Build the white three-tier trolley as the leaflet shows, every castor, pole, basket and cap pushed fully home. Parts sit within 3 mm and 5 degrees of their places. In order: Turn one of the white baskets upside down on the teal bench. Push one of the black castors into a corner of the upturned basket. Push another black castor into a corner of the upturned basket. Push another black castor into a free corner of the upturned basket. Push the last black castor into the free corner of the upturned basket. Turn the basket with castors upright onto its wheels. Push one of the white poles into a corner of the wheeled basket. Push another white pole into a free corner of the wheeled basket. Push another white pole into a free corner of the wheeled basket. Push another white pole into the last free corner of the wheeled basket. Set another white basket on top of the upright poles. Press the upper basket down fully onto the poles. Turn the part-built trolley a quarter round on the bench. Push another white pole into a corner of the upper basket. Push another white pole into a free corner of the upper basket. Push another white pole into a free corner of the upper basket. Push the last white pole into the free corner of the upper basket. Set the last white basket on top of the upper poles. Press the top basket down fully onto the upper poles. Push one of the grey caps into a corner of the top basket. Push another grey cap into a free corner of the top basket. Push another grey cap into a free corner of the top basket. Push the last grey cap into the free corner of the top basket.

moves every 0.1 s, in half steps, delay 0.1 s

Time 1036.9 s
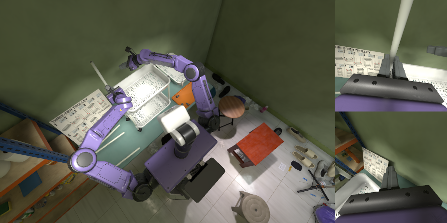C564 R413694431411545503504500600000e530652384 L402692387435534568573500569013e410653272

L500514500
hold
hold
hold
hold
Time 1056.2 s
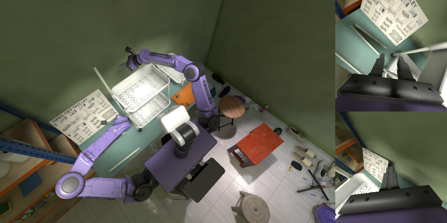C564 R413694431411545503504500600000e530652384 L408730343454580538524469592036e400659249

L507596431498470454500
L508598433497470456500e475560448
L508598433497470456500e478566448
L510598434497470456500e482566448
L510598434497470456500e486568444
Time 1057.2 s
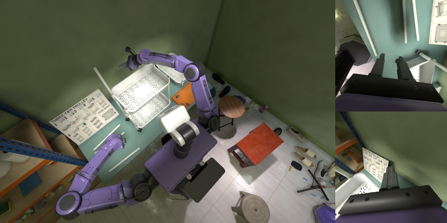C564 R413694431411545503504500600000e530652384 L411766318493597524469475592036e394682230

L518604444496468458500
L519604449496468458500
L520600458494470459500
L520594468494474464500
L517576480495480472500
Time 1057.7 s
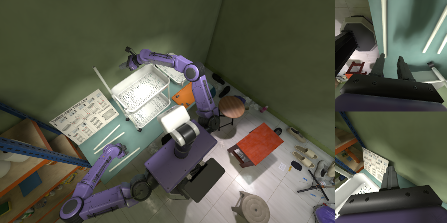C564 R413694431411545503504500600000e530652384 L415786308516596522446490583036e394691224

L512556489497484480500e494520513
L508532496
hold
hold
hold
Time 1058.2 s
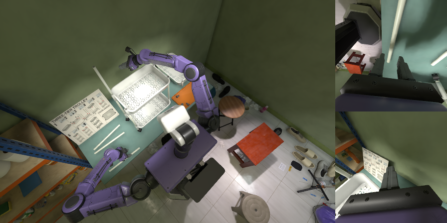C564 R413694431411545503504500600000e530652384 L417796306526594522437500577036e393694227

hold
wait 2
L503510502
L507522505
L513540509
L515552513
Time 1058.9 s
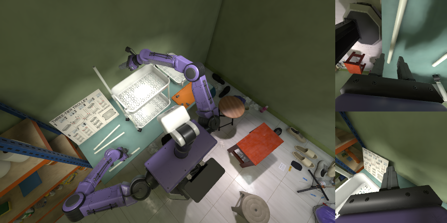C564 R413694431411545503504500600000e530652384 L417797306526594522437500577036e392695228

L518558513
L517556514
L515546510
L510538510
L508528506
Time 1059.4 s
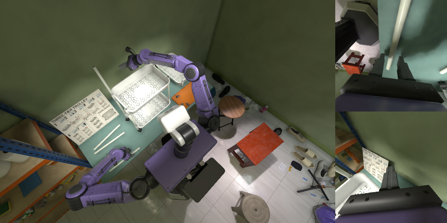C564 R413694431411545503504500600000e530652384 L420808308526594521437500577036e390697238

L507522505
L505514503
hold
hold
hold
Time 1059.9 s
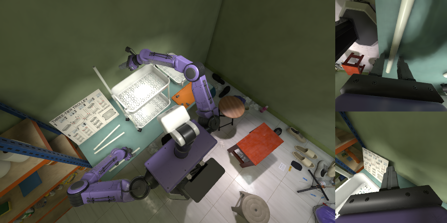C564 R413694431411545503504500600000e530652384 L421811309526594522437500577037e390699242

L500504500501500498464
hold
hold
L500504500500500500500
hold
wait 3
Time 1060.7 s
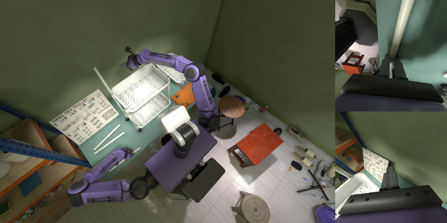C564 R413694431411545503504500600000e530652384 L421811309526594522437500577014e390699242

L500500500
L500492500e501502491
L500478500e502496480
L500460500
L503440500
L503432500
L503436500
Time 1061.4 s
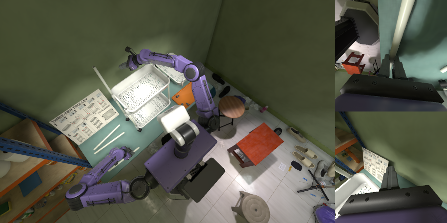C564 R413694431411545503504500600000e530652384 L421806309526594522436500577013e390698238

L500450500
L500468500
hold
hold
hold
